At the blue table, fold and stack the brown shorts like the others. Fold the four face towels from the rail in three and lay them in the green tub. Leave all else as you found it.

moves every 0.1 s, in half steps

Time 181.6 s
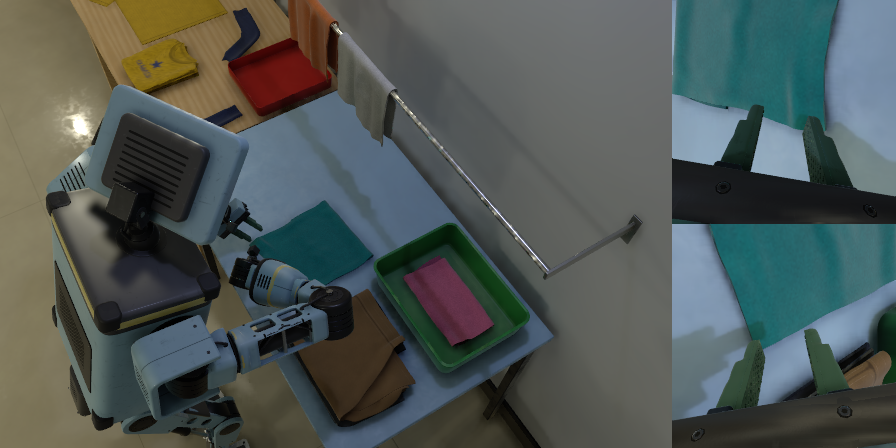C557 R470918472546585527573447543038e498840413 L442918516558582503427554458037e347859557

R526466519486500525500 L538466516496492530500
R527468521486500523505 L538470516496492530505
R537486529486500525500 L546488522499494532500
R551506533487500527505 L556508529499496534505
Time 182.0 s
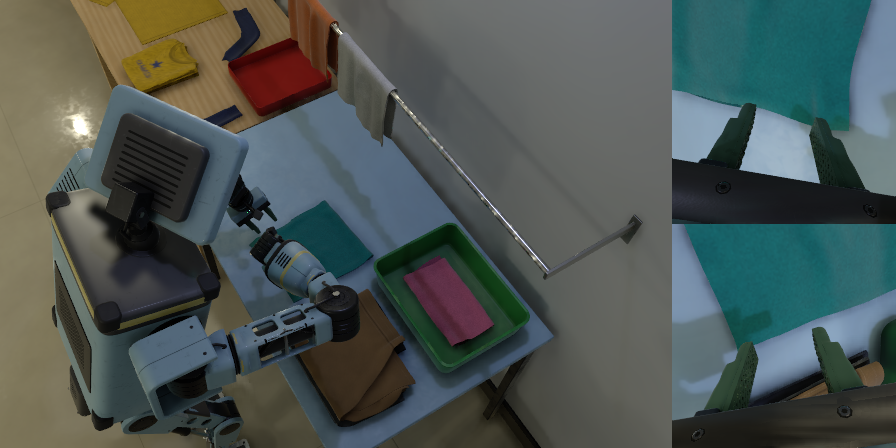C557 R476912477529594517581466548051e502833409 L451912520537593504419534452050e364860558

R558516535485500527500 L561516532497496534500
R559516537484500525505 L561516532497496534505
R556516536484500525500e486512525 L561516532499498534500
R553518532486500525506 L557518531499498532506
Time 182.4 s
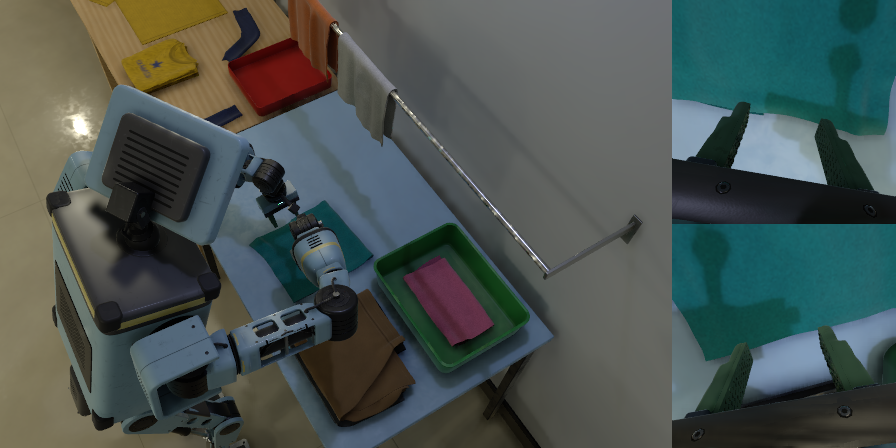C557 R489916485509599505586489550061e500836412 L465916527511599502414511450060e386861553

R542532523490500517500 L541532526498498521500
R528544511495500510500 L524544518499498511500
R512532505 L507532510
R502510501 L501510504500500500500
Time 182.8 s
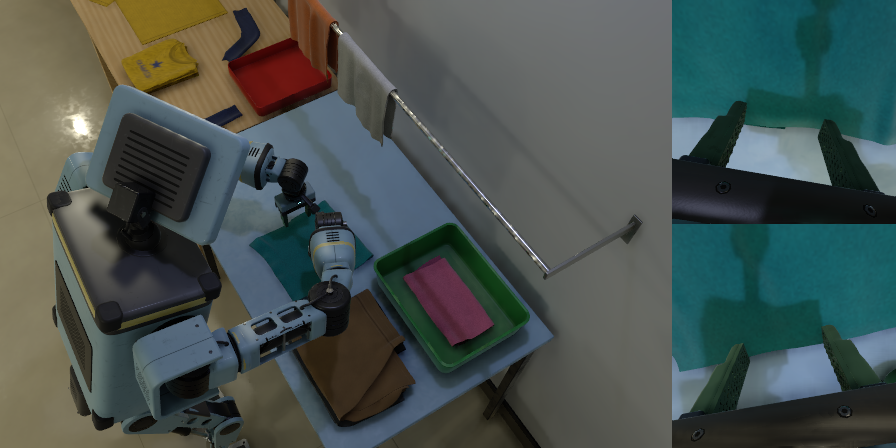C557 R495923489499600500586501551067e496842416 L471923531500600500414500449066e396862549

hold
hold
R500514500501500498500 L494514493501500498503
R499526498501500498504 L486526489501500496504
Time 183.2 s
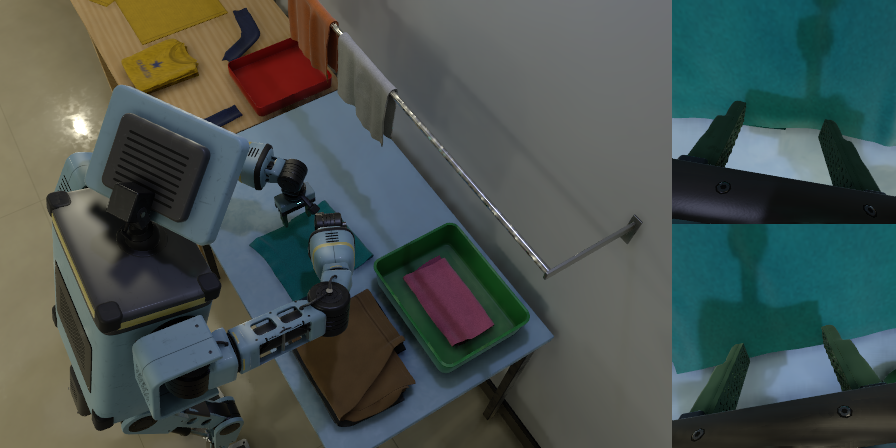C557 R496923489500600500586500551067e496843416 L471923531500600500414500449067e395863548

R497532497501500498500 L482532489503500495500
R499530496503500495500 L485530490
R499526496 L491524492
R499518498 L497518497
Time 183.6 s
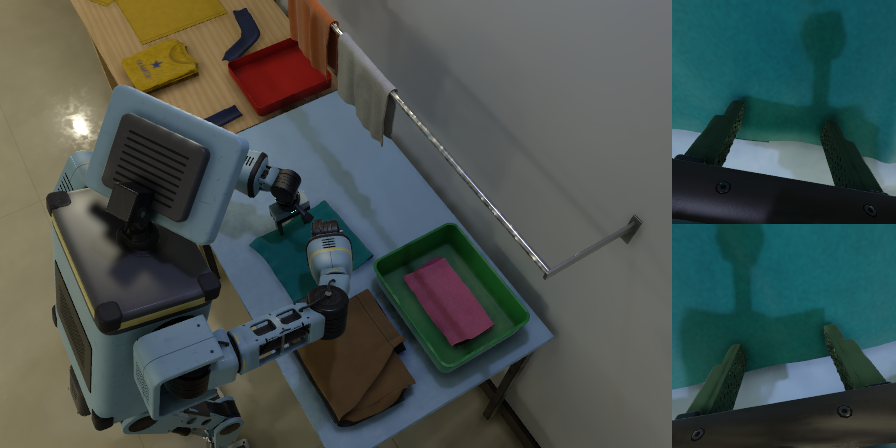C557 R495930488503600502586497551071e495846416 L467930529503600502414503449070e392866548

R500516500 L500514500
R500514500 L500514500
R500510500
L500510500500500500500
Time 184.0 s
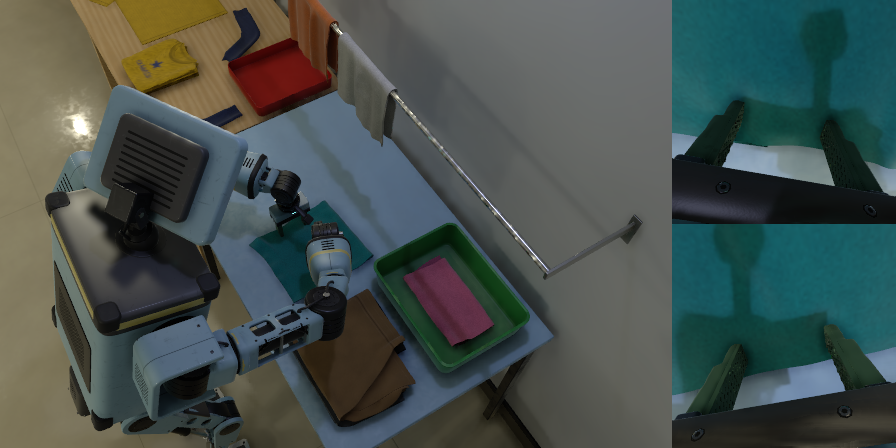C557 R495932488503600502586496550071e494847416 L467931529503600502414504449070e392866548

hold
hold
R500508500500500500490 L500510500500500500490
R500508500500500500490 L500508500500500500490
R500508500500498500490 L500508500500500500490
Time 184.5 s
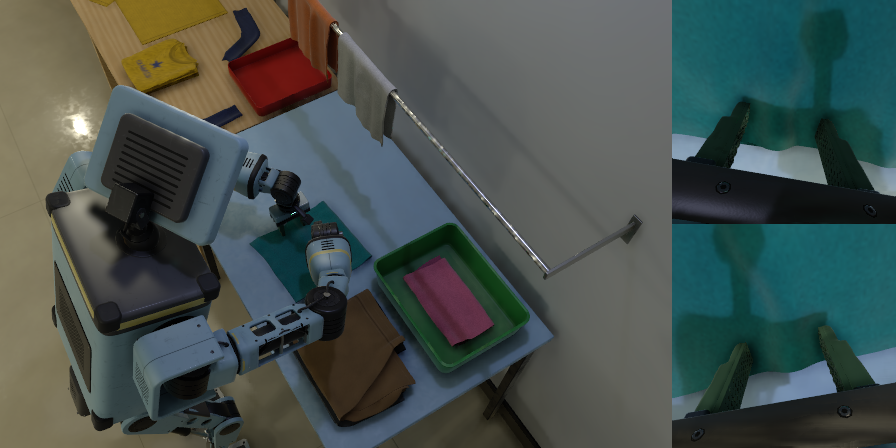C557 R495932488504600502586496550061e494847416 L467931529503600502414504449060e392866548

R500508500500498500490 L500508500500500500490
R499508498500500500490 L498508501500500500490
R499508498500500500490 L498508501499500498490
R501508498500500500490e499496502 L498508501500500500492
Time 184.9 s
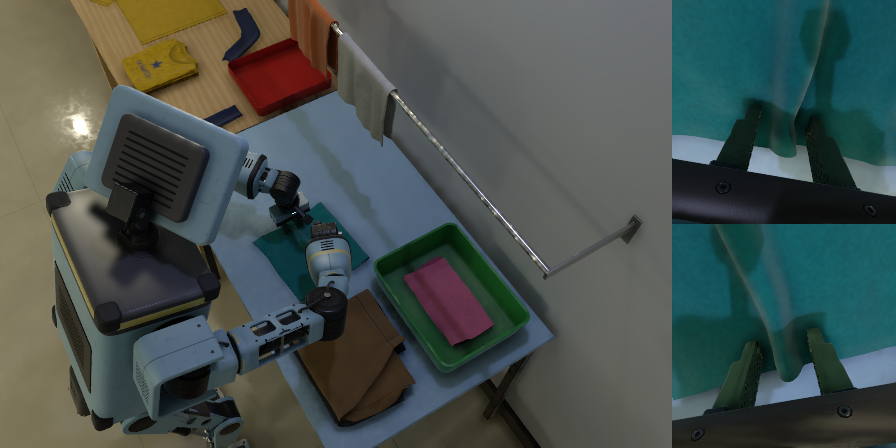C557 R495932488504600503586495551042e494847416 L467931529504600502414505449041e391867548

R499508498500500500490e499496502 L498508501500500500490
R499508498500500500490 L498508501502500499490
R499508498499500498490 L498508501502500499490
R499508498499500498493 L498508501500500500493
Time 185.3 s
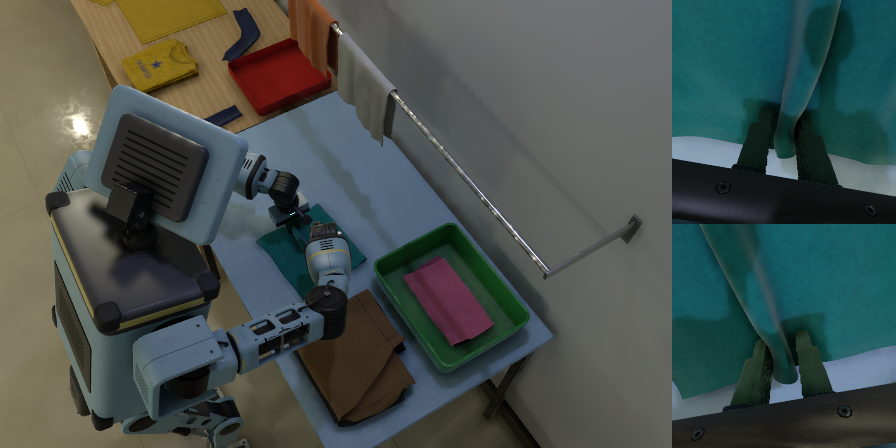C557 R495932488506600504586493551022e495846416 L468931529506600504414507449022e391866548

R499508498500500500490 L498508501499500498490
R499510498500500500491 L498510501501500498491
R499510496500500500493 L498510501500500500494
R499510496500500500495 L496510499501500502495
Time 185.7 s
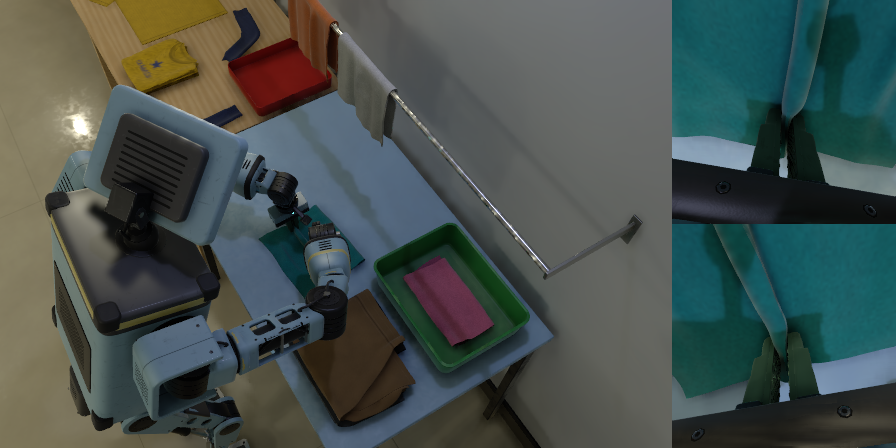C557 R495932488507600505586492551009e495846416 L468931529508600504414509449008e390866548

hold
hold
hold
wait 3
R501474496498494501500 L498478499500494500500
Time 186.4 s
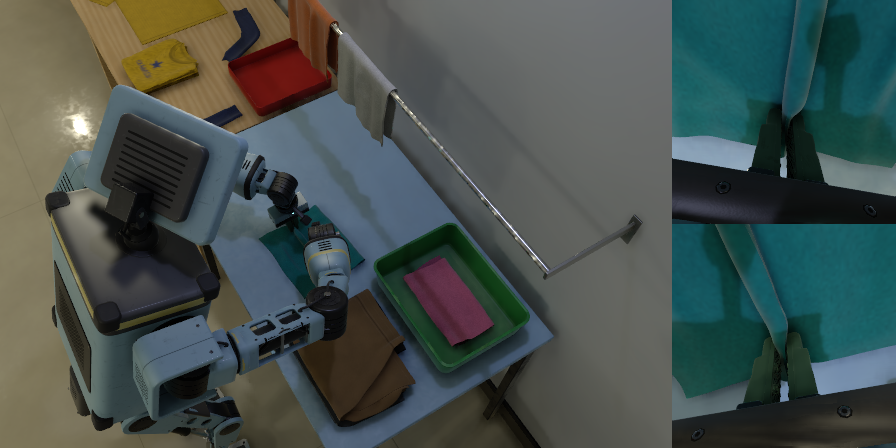C557 R495931488507600505585491552008e495846415 L467931529508600505415509449007e390866548

R502440493499488498500 L499444496500486500500
R503424495503490495500 L504424499501490498500e503470518
R500426494503496495500 L501428498503496497500e503468518
R499430496503500497500 L499432498503500497500
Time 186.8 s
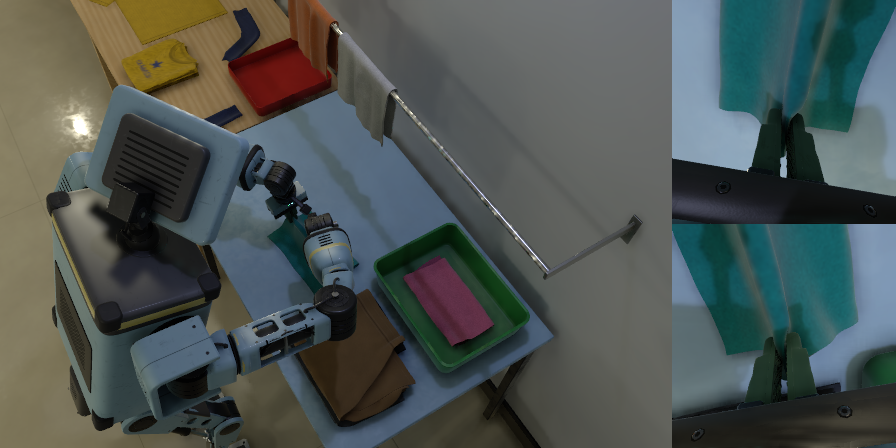C557 R495915487510599507582488556007e500837411 L468915528510599507418512444007e390861551

R501430498501500498500e511454488 L501432498503500495500
R501432498501500496500e510452491 L501432498503500495500
R501430498503500495500e509456489 L501430496503500497500
R499434496503500497500e509460487 L501432496503498497500
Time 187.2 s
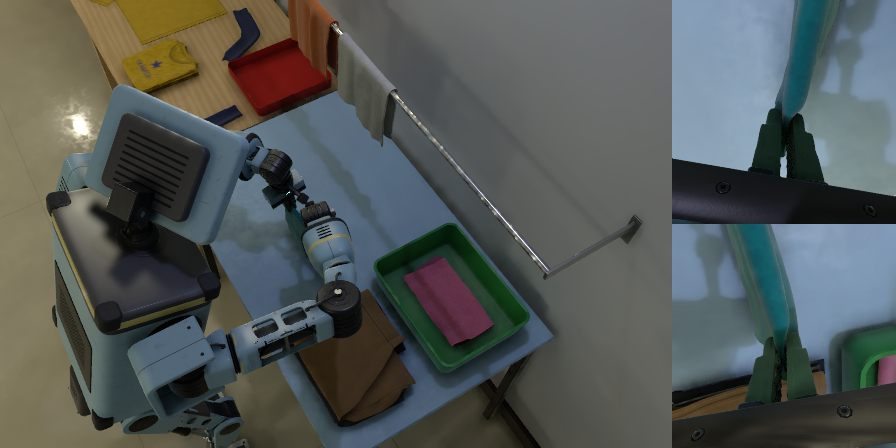C557 R496900487513599509581484556007e502827409 L468899527513599509418516445007e391856554

R503432495503500497500 L502432493503498495500
R509442481503496495500 L502444479503496495500
R513452467504492493500 L505452461505494494500
R517456458504492493500 L504456449505492494500
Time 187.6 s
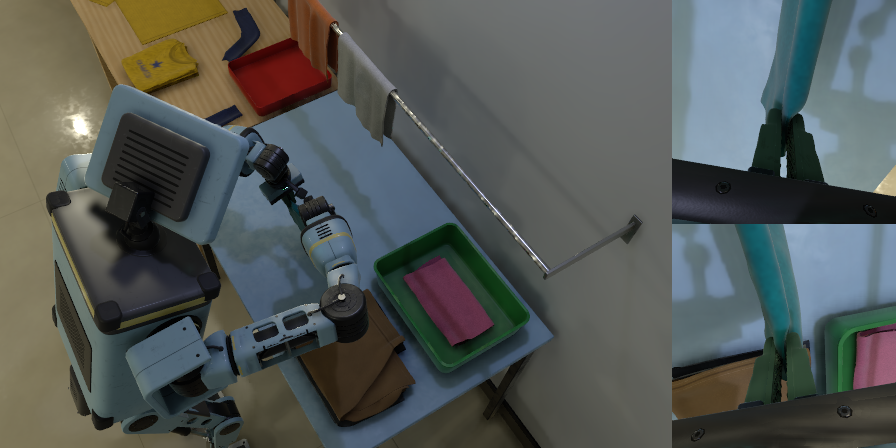C557 R498887481517598513579479558007e505819402 L468887521517598512421521442007e394852554

R516456456504492493500 L505454446506490492500e537478491
R517456460506492492500 L504456451506490492500e538458495
R517460460507492494500 L504460451504492493500e541446497
R517470458505492494500 L506470448505492494500e541446492
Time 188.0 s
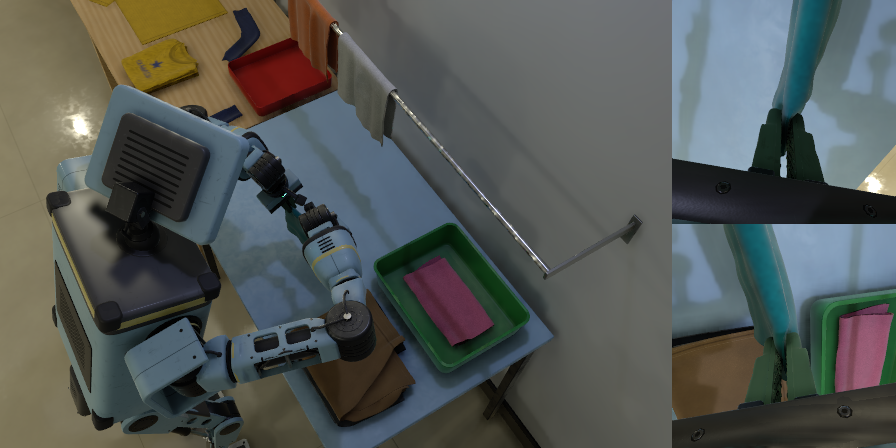C557 R501878472521596518574472562007e508813390 L470878510522596518426528438007e403844553

R516484454503492495500 L505484444505492496500e544452485
R516488454503492495500 L507488444503492495500e544458479
R516492454503492495500 L505492444503490497500e543464477
R516490456505490494500 L505490446503490497500e545464470
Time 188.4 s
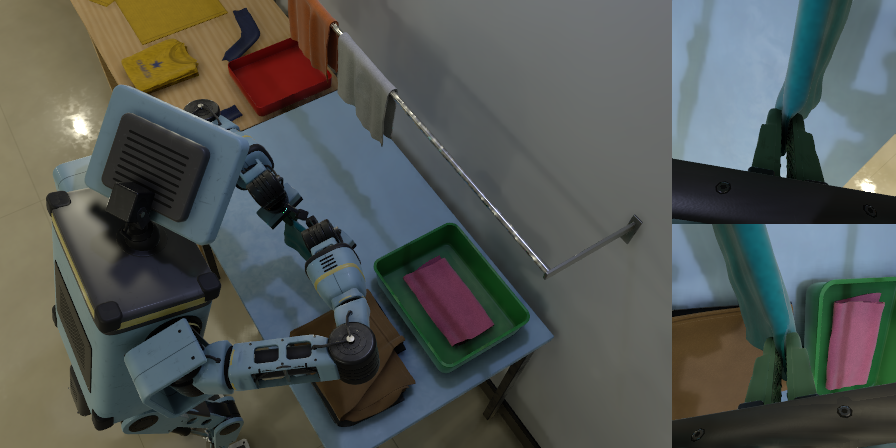C557 R505875462523595522568468565007e509811377 L471875498523595523432532434007e413834549

R515490458505492496500 L504488451503492497500e542466471
R509494474501494498500 L503494468503496497500e526478482
hold
R501500502
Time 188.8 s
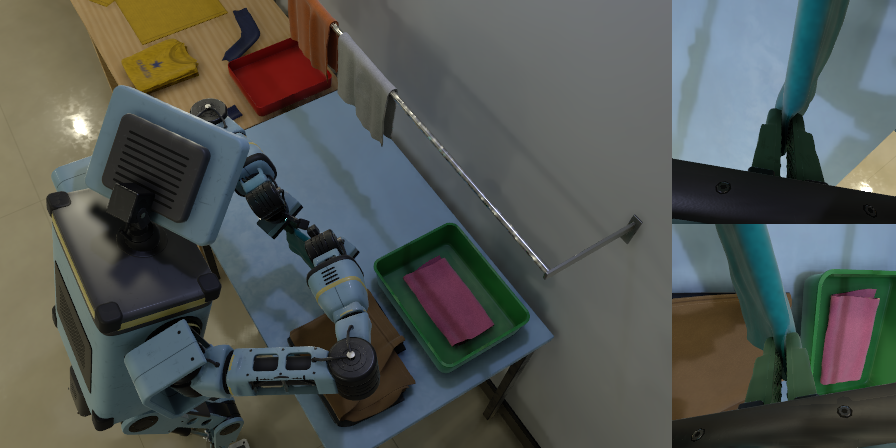C557 R507874457524594524566466567007e509811369 L472874492524594525434535433007e419829544

hold
hold
hold
L500500500500498500500
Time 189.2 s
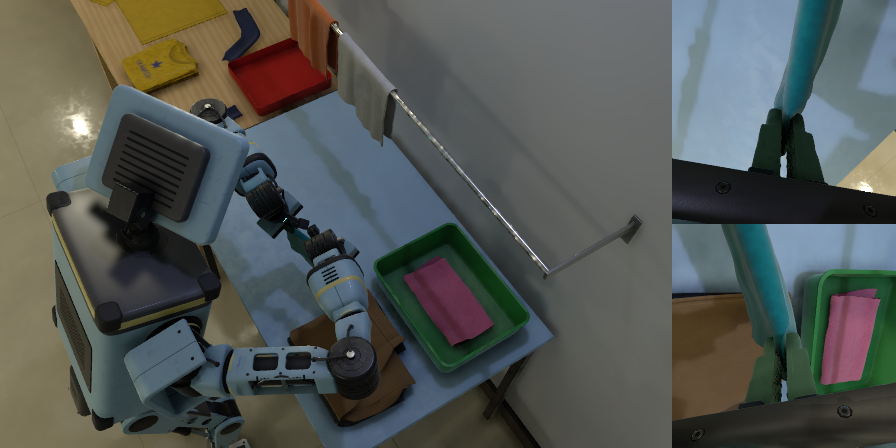C557 R507874457524594524566466567007e509811369 L472874492524594525434534433007e419829544

R502500499 L500500500
hold
R499500498
hold
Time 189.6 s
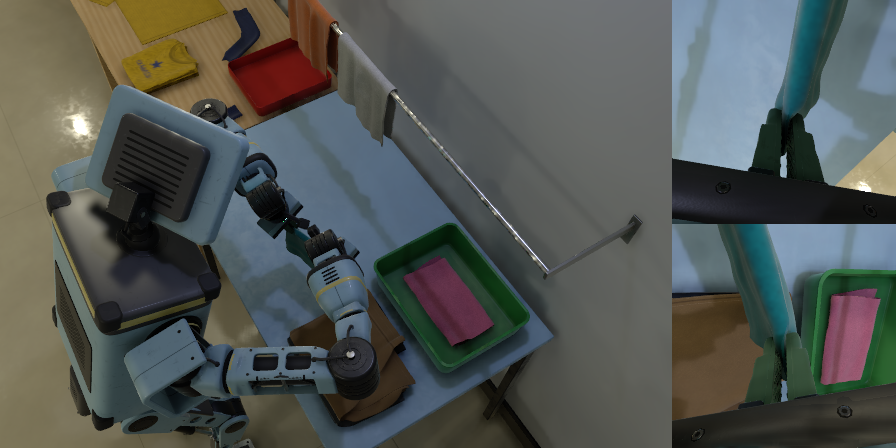C557 R507874457524594524566466567007e509811369 L472874492524594525434534433007e419829544

hold
B501499499
B508495492
R502502499 B520489479
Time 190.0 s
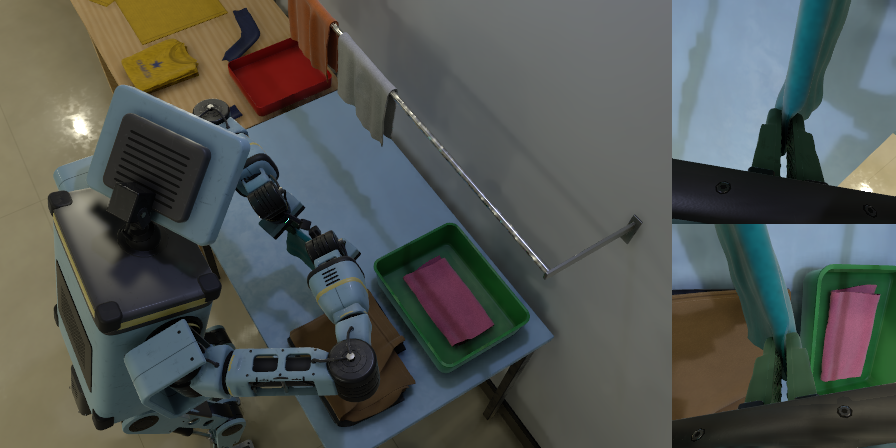C557 R509873455525594524567466566007e510811368 L474874490525594524433534434007e422830544

B533482466
B543476457
B548472452
B549471450
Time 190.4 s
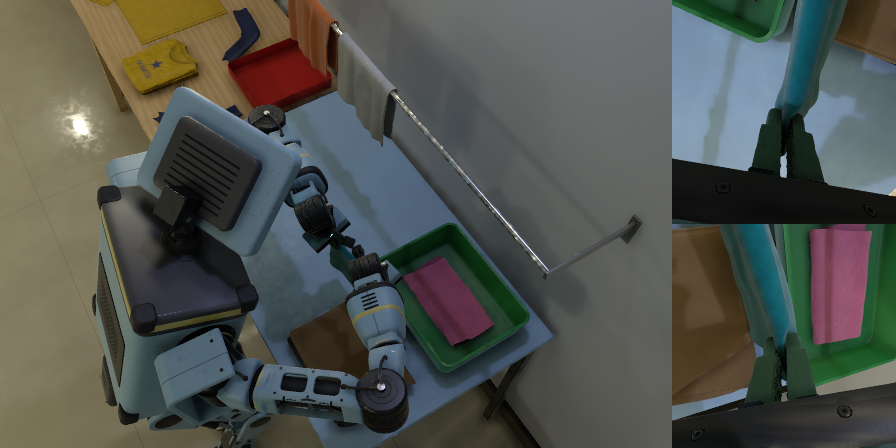C557 R535874438527594520575466557007e522811353 L506874478527594521425534444007e456830538

B545473453
B538478460
B527484472
B515492485
